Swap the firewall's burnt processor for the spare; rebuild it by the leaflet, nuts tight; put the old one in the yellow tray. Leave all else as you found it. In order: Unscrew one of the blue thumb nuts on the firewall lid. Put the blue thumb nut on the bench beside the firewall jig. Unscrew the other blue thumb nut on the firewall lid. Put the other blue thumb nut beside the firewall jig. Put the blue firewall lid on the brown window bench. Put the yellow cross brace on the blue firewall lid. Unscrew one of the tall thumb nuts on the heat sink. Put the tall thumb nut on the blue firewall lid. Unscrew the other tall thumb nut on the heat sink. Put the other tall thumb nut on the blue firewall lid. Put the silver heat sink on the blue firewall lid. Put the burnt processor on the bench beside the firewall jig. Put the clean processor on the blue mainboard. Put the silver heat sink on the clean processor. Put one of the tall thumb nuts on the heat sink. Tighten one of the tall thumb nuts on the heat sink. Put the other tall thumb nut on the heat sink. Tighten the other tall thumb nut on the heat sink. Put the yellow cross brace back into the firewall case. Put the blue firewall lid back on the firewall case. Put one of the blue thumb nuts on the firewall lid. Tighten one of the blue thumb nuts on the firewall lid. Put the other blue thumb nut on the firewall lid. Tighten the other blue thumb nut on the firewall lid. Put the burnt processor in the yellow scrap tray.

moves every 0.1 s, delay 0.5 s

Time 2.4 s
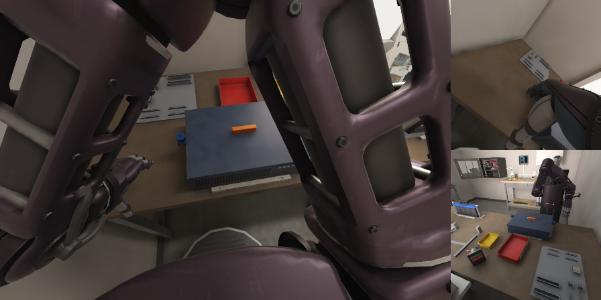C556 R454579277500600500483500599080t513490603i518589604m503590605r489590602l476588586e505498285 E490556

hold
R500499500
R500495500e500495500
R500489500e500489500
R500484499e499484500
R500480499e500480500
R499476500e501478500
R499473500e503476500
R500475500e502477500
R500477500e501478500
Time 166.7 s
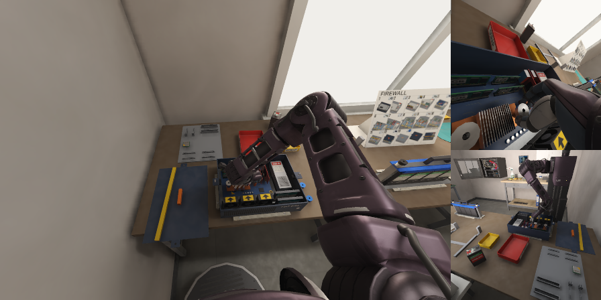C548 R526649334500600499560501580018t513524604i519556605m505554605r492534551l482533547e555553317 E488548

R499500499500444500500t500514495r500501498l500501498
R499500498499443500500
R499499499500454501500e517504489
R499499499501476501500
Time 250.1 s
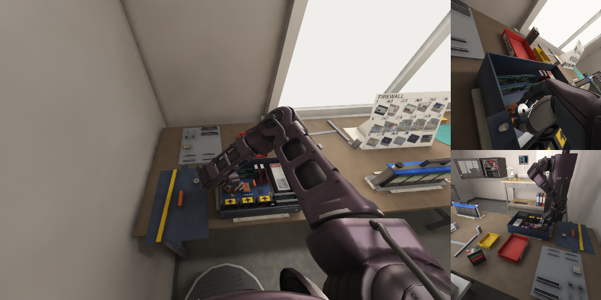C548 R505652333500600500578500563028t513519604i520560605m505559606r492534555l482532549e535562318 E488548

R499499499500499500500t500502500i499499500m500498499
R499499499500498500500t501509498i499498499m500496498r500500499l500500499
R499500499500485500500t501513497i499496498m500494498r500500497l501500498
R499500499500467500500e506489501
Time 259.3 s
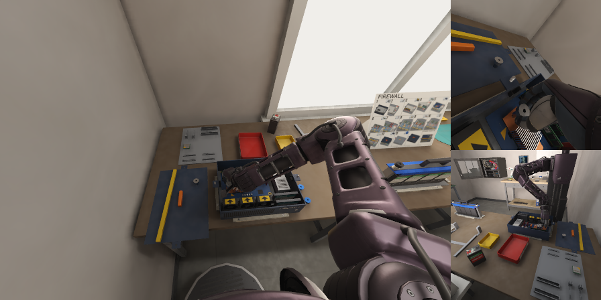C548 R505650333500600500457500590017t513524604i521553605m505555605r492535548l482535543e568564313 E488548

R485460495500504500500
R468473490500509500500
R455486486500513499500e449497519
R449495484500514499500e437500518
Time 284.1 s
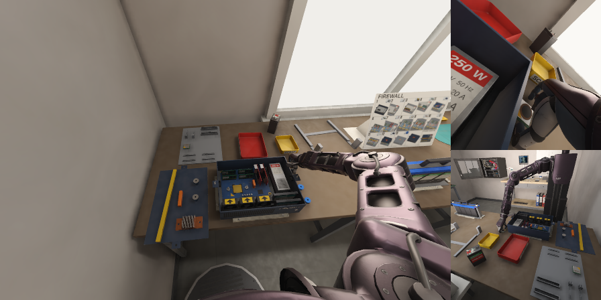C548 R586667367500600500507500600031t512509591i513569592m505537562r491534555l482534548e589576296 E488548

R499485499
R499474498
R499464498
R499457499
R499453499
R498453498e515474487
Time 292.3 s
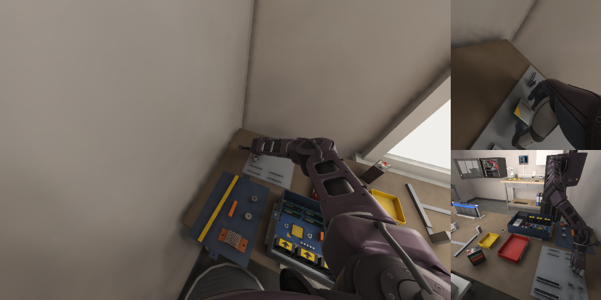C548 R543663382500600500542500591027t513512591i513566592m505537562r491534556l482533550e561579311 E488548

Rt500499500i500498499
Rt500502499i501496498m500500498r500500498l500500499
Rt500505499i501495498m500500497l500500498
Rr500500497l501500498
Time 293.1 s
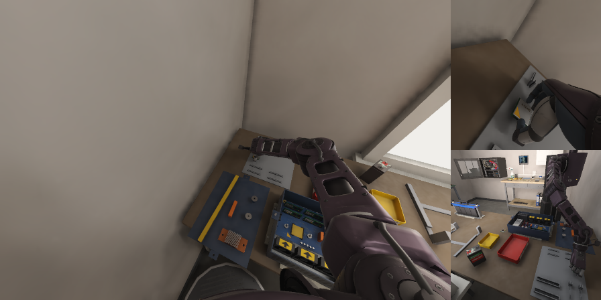C548 R543662382500600500542500591020t513515591i514560592m505537561r491533554l482533549e561579311 E488548

R499494499
R499492499m500500498r500500498l500501498
R499489499
R499488499e505489501
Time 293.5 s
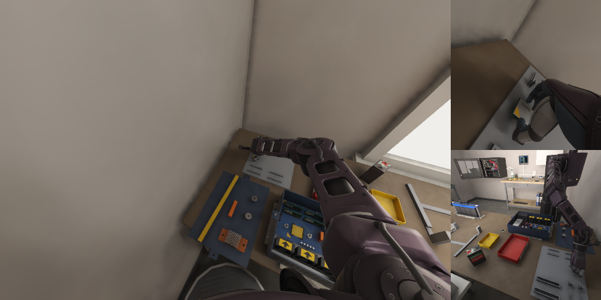C548 R544662382500600500542500591020t514516591i514561592m505537557r492533552l483533546e561579311 E488548

R500491499m500501498r500501498l500501499
hold
hold
hold
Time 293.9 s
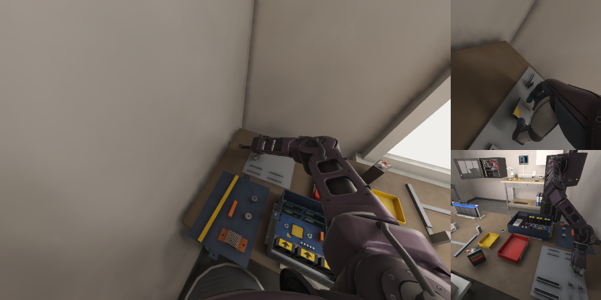C548 R543659382500600500542500591020t514516591i514561592m505537555r492533549l482534544e562577311 E488548

R499490499
R499479499r500501500
R500466499
R500459498
R499455498e515471499
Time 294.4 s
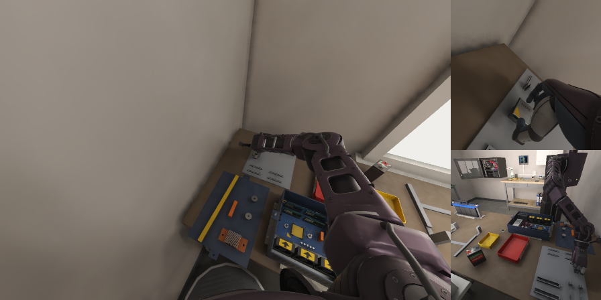C548 R543657382500600500542500591021t514516591i514561592m505538553r492534548l482535543e563575312 E488548

R499456499r500501499
R499463499
R500473499
R499485499
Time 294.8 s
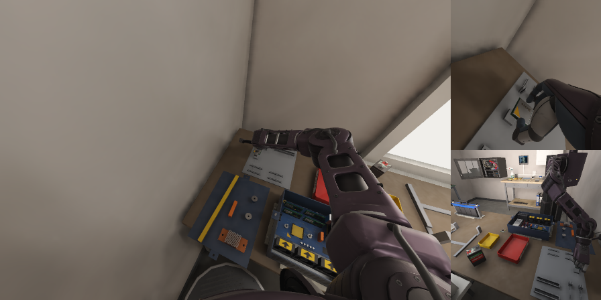C548 R544647382500600500542500591021t514516591i514561592m505538553r492535548l482535543e569568312 E488548

hold
hold
hold
hold
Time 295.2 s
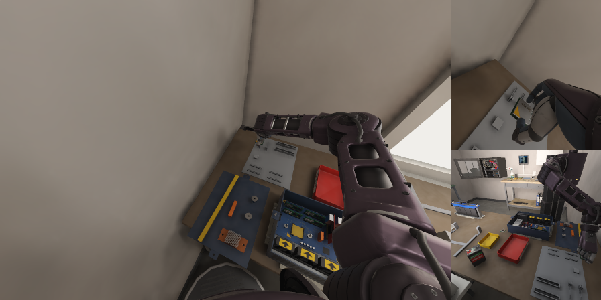C548 R543631382500600500542500591021t514516591i514561592m505538553r492536547l482535543e573558311 E488548

hold
hold
hold
B499500497
B496500487
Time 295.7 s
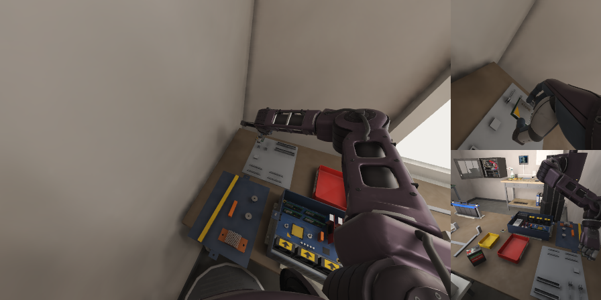C548 R543628382500600500542500591021t514516591i514561592m505538553r492536547l482535543e573558311 E488548

R500499498 B491501472
B487501457
B483501446
B480502437
B479503431
B478503427
B478502428
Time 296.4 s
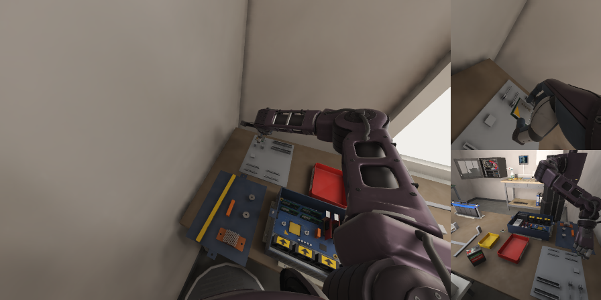C549 R544629381500600500542500591021t514516591i514561592m505538553r492536547l482535543e576558307 E488548

B479502432
B481502438
B484502447
B488501459
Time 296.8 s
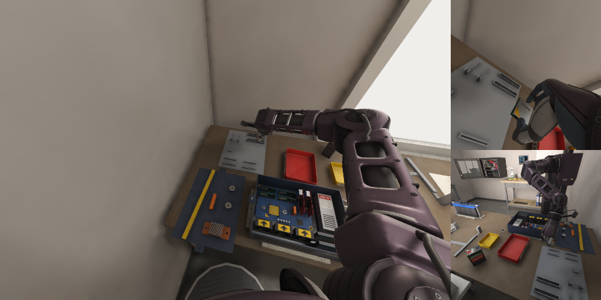C548 R543628381500600500542500591021t514516591i514561592m505538553r492536547l482535543e576558307 E488548

B492500473
B496500488
hold
hold
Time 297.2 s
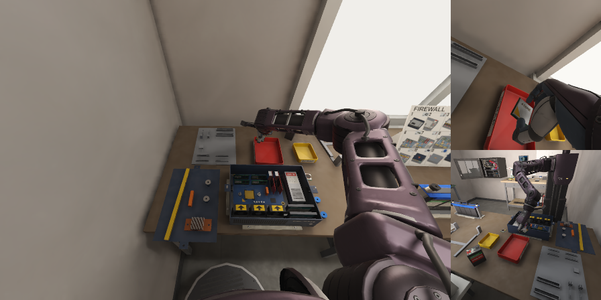C548 R543629382500600500542500591021t514516591i514561592m505538553r492536547l482535543e574558309 E488548

R493500490500497500500 B500500499
R487500477500493500500
R481500465500490500500
R476501458500488500500
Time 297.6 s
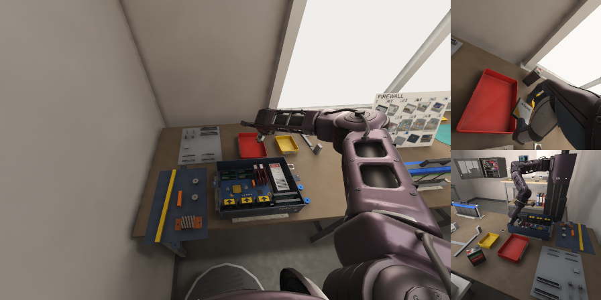C548 R543628382500600500542500591021t514516591i514561592m505538553r492536547l482535543e573558311 E488548

R472502454500486500500
R471503453500485500500e510499494
R471503452499485500500e507498496
R472502452499486500500e503502498
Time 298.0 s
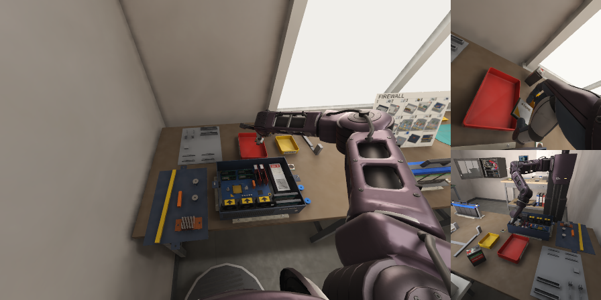C548 R540629376500600500536500593021t514516591i514561592m505538553r492536547l482535543e577557309 E488548

R471503452499485501500e501505499
R473507455499486501500e496505502
R479521464500489500500
R485536476500493500500
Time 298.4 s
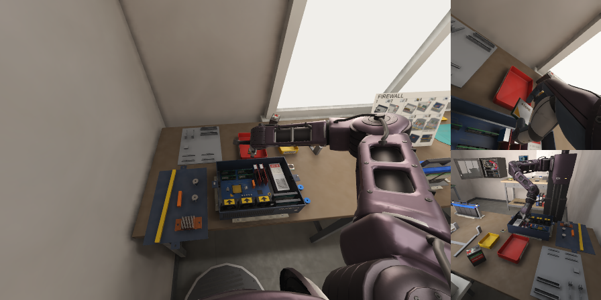C548 R529630357500600501516499599021t514516591i514561592m505538553r492536547l482535543e581557307 E488548

R492547488499496500500
R497549496e489530500
R500542499e490523500
R500530499
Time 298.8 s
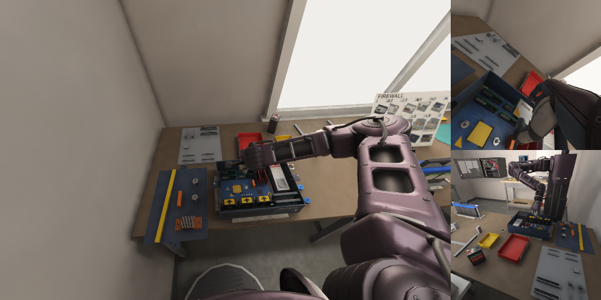C548 R518632338499600500496500600021t514516591i514561592m505538553r492536547l482535543e579560308 E488548

R499516499
hold
hold
hold
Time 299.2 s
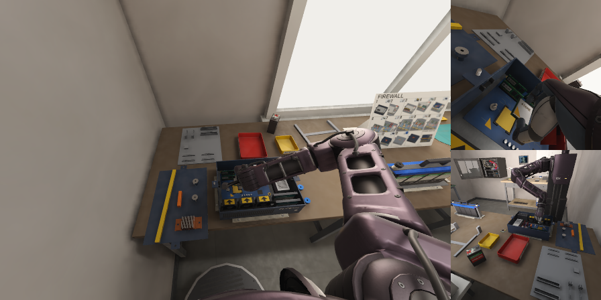C548 R515652334500600499491501600021t514516591i514561592m505538553r492536547l482535543e574572308 E488548

hold
hold
R499499500
hold
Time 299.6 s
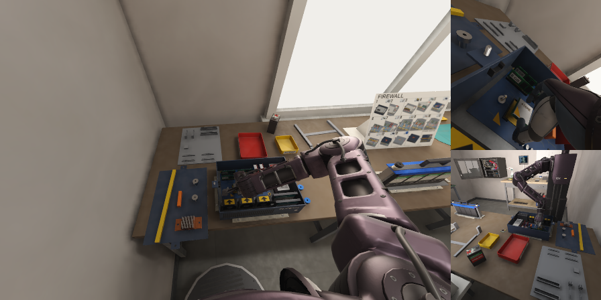C548 R515658334499600499491501600021t514516591i514561592m505538553r492536547l482535543e573575308 E488548

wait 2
R499500499
R498501498501500500500
R498502498t498506498
R499503499
R500504499
R499505499
R499504499
R499504499
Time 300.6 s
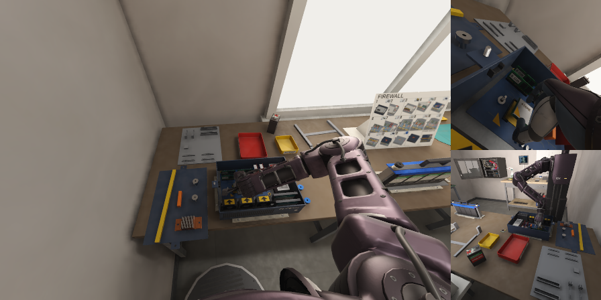C548 R515658334499600500491500600021t514516591i514561592m505538553r492536547l482535543e573576308 E488548

R500504499
R500504499
R499503500
Rt501506498i501492498
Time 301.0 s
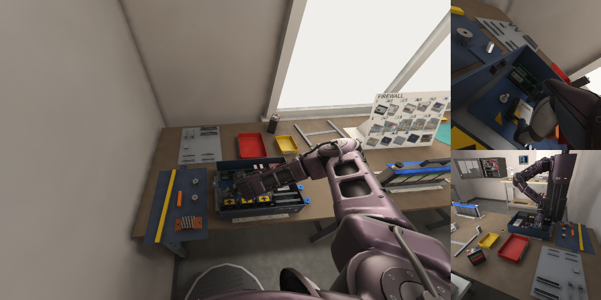C548 R515660334499600500491500600020t512516591i514561592m505538553r492536547l482535543e572577308 E488548

R499500499
hold
hold
hold
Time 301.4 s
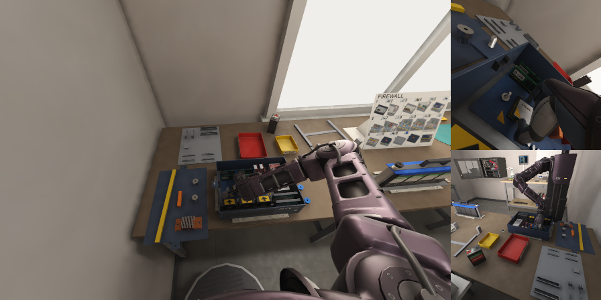C548 R515662334499600500491500600021t512516591i514561592m505538553r492536547l482535543e572578307 E488548

hold
hold
Rt501505498i501494498
Rt500502499i500498499
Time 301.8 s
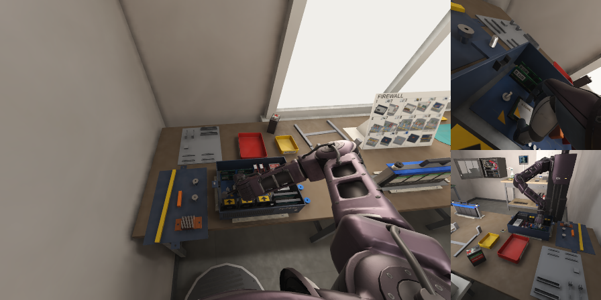C548 R515662334499600500491500600021t513516591i514560592m505538553r492536547l482535543e572578307 E488548

Rt500499500i500501500
Rt499496500i500503500
R499499500500499500500t498494500i499506500
Rt499495500i499508500m500499504r500500503l500500502
Ri499505499m500499506r500499503l500499503
R500498499t501500499m500499506r500498506l500498505
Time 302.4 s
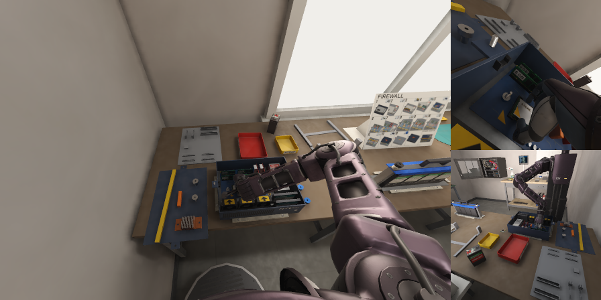C548 R515662334499600500491500600021t513516591i514561592m505538553r492536547l482535543e572578307 E488548

R500491499i500501499m500500505r500500503
R499483500r500500503l500500502
R499475500m500500502l501500501
R499470499r500499503l501500501
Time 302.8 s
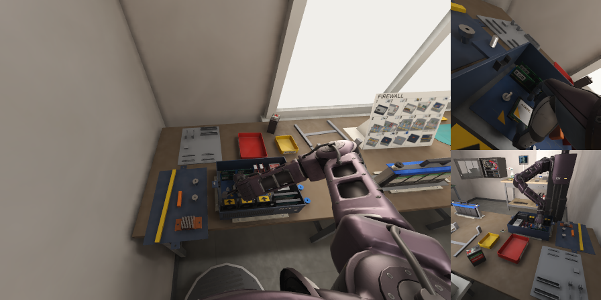C548 R515662334499600500490500600030t512510591i513568592m505537557r492535549l482534545e572578307 E488548

R499472499m500500501r500500502l500500501e508482501
R499478499r500500501l500500501e504484502
R499487499l500500501
hold
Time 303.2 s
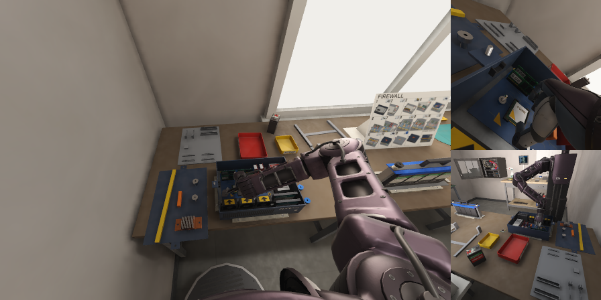C548 R515655334499600500490500600029t513510591i513569591m505537562r492534553l482533548e574574307 E488548

hold
hold
hold
hold
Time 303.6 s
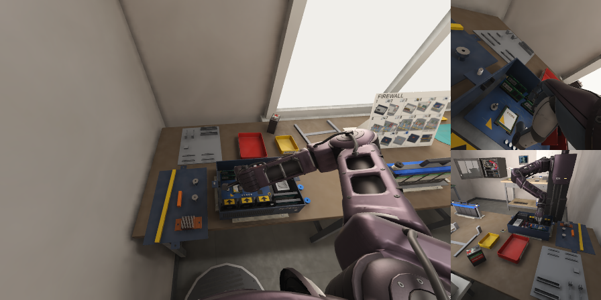C548 R515646334499600500490500600029t513511591i513569591m505537562r492534555l482533550e576568308 E488548

hold
R500501499
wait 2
R499499499
hold
Rt501498503i500502504m500500503
Rt502493509i502509511m499504519
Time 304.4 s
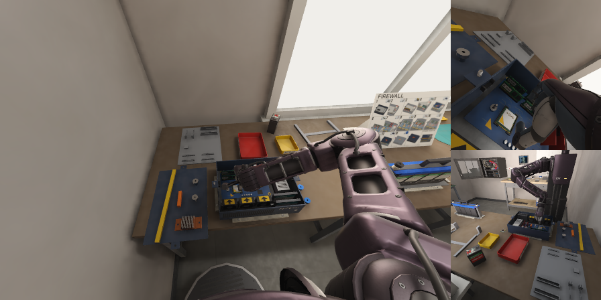C548 R515646334499600500490500600029t513511591i513569591m505537562r492534555l482533550e576568308 E488548

Rt501487512i502516512m499521535
Rt501483509i504516508m500541536
Rt501487504i505507503m501543522
Rt499494500i503503500m501531506
Rt498497499i503501500m501517500
hold
Rt499499500m500503500
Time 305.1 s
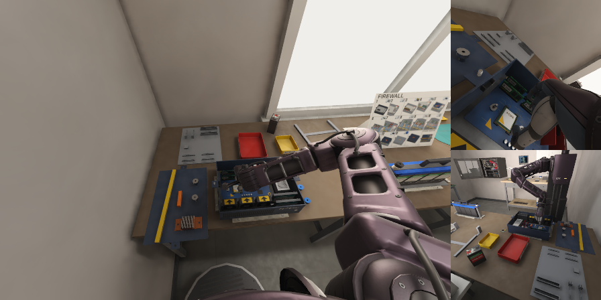C548 R515646334499600500490500600053t514500602i514583603m504548592r492534555l482533550e576568308 E488548

hold
hold
R499488499t500505501i500495501m500495500
R498475498
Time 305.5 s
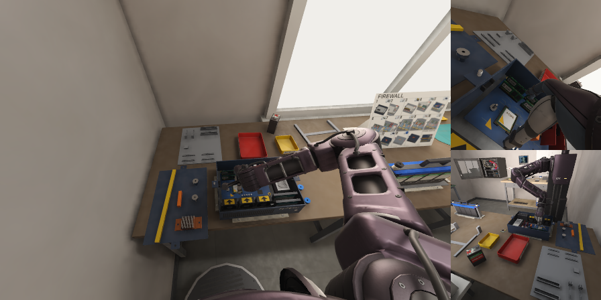C548 R515646334499600500490500600080t513490603i519588605m505588605r492534555l482533550e576568308 E488548

R491464493t500505501i500494501m500495500
R482463486i500498500m500499500e491482507
R468475477500499499500t500507501i500498500m500497500e472485516
R458490470t500503500i500498500m500497500e452489522
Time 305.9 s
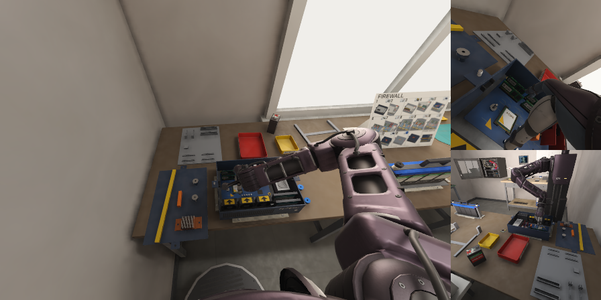C548 R515646334499600500490500600080t513490603i520589604m505589605r492534555l482533550e577568308 E488548

R453498466t500504500e430479524
R453500466t500498500i500501500
R454500466t500498500i500500499e413466509
R455500465500499500500i500499500e417472499
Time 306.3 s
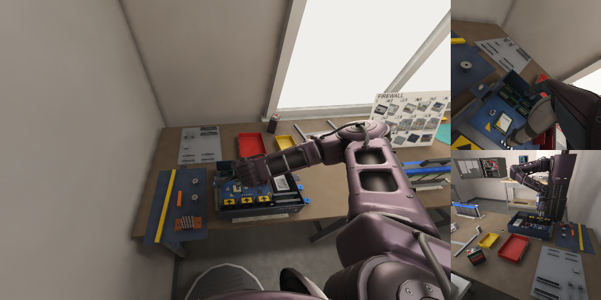C548 R509632330499600500490500600075t513496605i520582606m505584605r492534555l482533550e572561311 E488548

R455499465e422481489
R455501466e430489483
R458511469e441502482
R465523473499499500500i500501500e454518483
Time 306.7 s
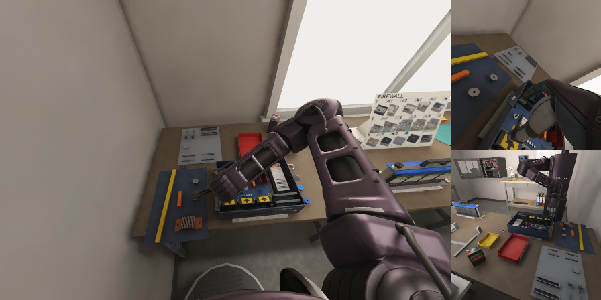C548 R491632316500600500490500599070t513498605i520581606m505581605r492534555l482533550e541551319 E488548

R480537484
R492546494
R499544499e499542497
R501533500e504534498
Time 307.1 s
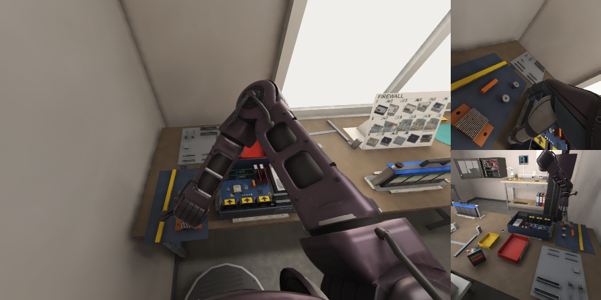C548 R472632303500600501489499599070t513498605i520580606m505581605r492534555l482533550e511546313 E488548

R501518500e504520499
Re503509500
hold
R500499499
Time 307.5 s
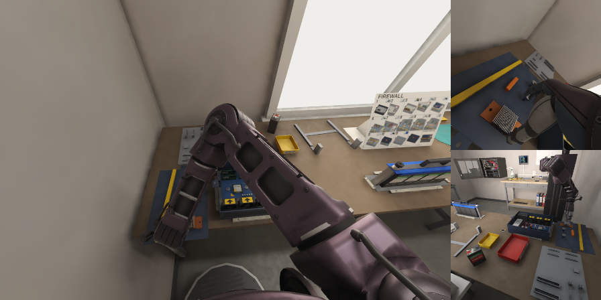C548 R465648297500600500488500599071t513497605i520581605m505581605r492534555l482533550e504561310 E488548

hold
hold
R500502499500503500500t500504500i500496500m500495500e496499498
R500505499500506500500e493501496
